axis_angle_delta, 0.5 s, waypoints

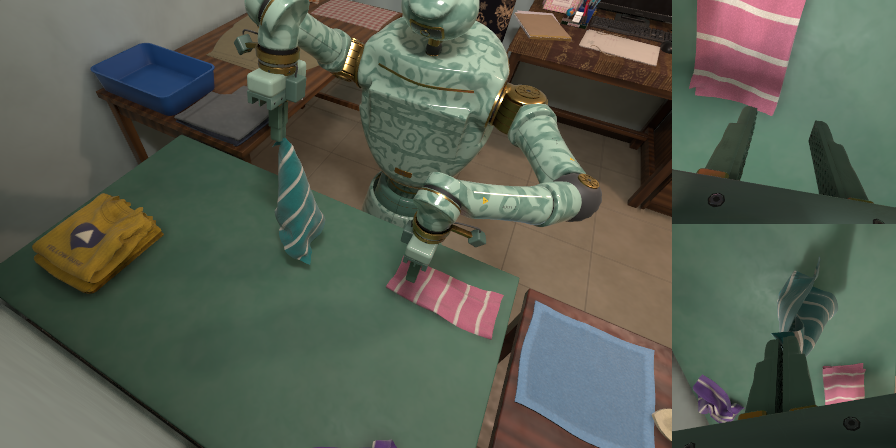R 607 -139 1128, 13 -1 -99, -99 -4 -13, 2. L 592 179 902, 0 0 -100, 100 0 0, 44. Base. Camera 1053 218 1541, -57 -29 -77, -49 87 3

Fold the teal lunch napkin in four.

right position: -0.2 -0.1 0.0; rotation: -0.12 0.07 0.99 22.5; gripper: 0.5
left position: 0.0 0.0 0.0
base: 0.0 0.0 0.0
